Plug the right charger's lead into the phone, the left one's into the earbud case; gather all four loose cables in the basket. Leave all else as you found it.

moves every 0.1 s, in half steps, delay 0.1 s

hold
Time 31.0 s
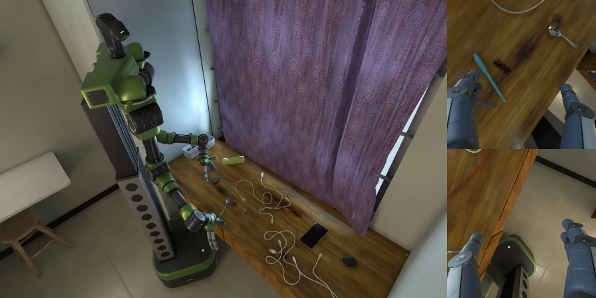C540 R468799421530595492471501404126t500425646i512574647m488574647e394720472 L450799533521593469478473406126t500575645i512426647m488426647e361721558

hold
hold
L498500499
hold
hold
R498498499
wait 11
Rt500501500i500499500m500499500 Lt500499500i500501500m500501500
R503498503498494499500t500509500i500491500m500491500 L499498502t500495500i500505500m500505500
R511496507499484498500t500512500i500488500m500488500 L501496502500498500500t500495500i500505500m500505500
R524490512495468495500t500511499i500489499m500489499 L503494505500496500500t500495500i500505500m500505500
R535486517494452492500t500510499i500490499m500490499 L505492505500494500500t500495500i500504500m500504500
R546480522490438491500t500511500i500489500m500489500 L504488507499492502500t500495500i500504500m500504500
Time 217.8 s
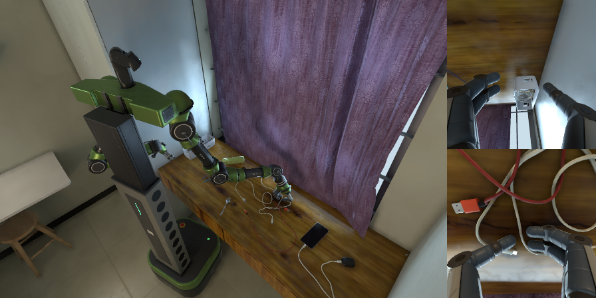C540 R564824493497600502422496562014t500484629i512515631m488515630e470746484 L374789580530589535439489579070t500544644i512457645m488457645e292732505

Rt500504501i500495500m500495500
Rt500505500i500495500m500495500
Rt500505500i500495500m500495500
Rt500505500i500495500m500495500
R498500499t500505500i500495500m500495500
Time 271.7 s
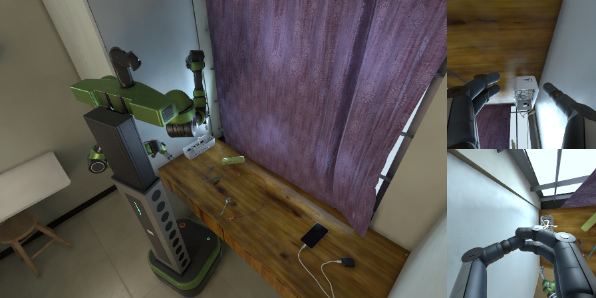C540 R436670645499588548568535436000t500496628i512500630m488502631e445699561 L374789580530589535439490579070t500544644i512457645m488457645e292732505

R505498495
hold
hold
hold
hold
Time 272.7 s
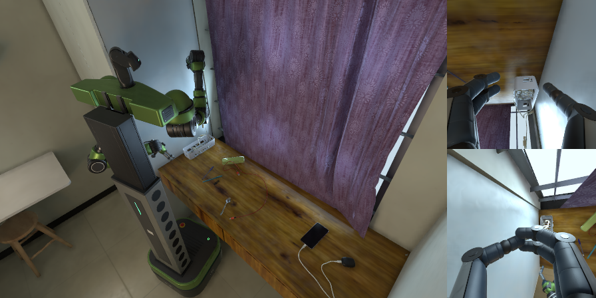C540 R436670645499588548568535436000t500496628i512500630m488502631e445700561 L374789580530589535439490579070t500544644i512457645m488457645e292732505

hold
hold
hold
hold
hold
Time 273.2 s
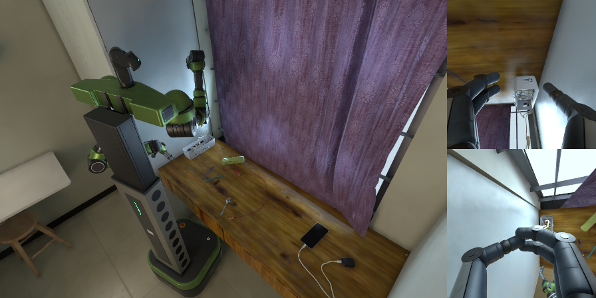C540 R436670645499588548568535436000t500496628i512500630m488502631e445700561 L374789580530589535439490579070t500544644i512457645m488457645e292732505

hold
hold
hold
hold
hold
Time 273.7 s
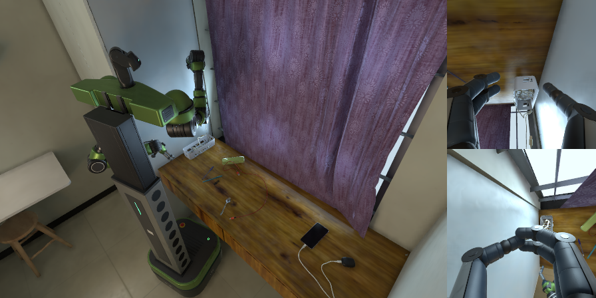C540 R436670645499588548568535436000t500496628i512500630m488502631e445700561 L374789580530589535439490579070t500544644i512457645m488457645e292732505

hold
hold
hold
hold
hold
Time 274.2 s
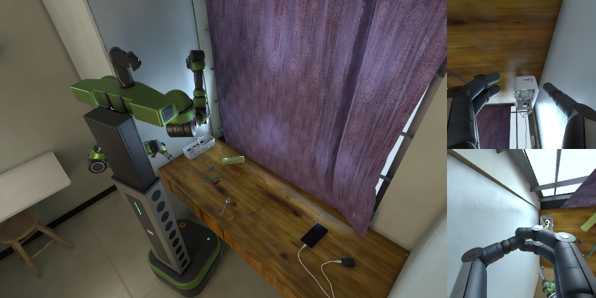C540 R436670645499588548568535436000t500496628i512500630m488502631e445700561 L374789580530589535439490579070t500544644i512457645m488457645e292732505

hold
hold
hold
hold
hold
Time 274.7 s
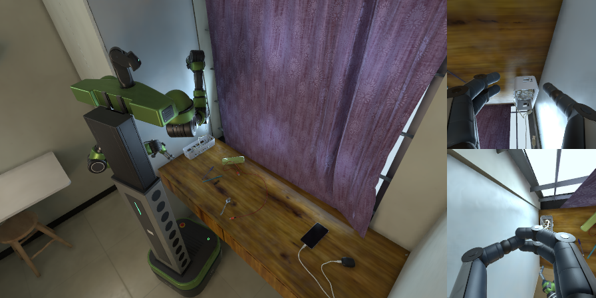C540 R436670645499588548568535436000t500496628i512500630m488502631e445700561 L374789580530589535439490579070t500544644i512457645m488457645e292732505

hold
hold
hold
hold
hold
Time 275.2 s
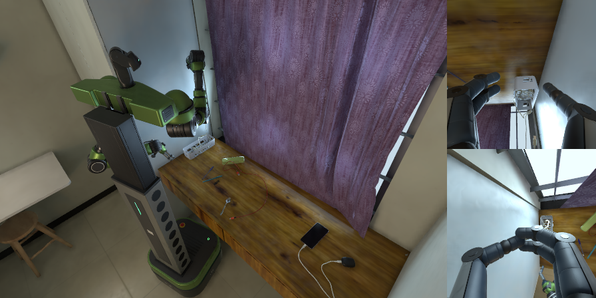C540 R436670645499588548568535436000t500496628i512500630m488502631e445700561 L374789580530589535439490579070t500544644i512457645m488457645e292732505

hold
hold
R502498494
hold
R504496493
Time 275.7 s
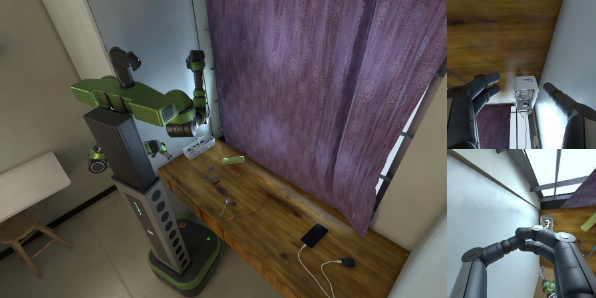C540 R436670645499588548568535436000t500496628i512500630m488502631e445700561 L374789580530589535439490579070t500544644i512457645m488457645e292732505

R504496491
R506494491
R507494489
R507494489
R507494489
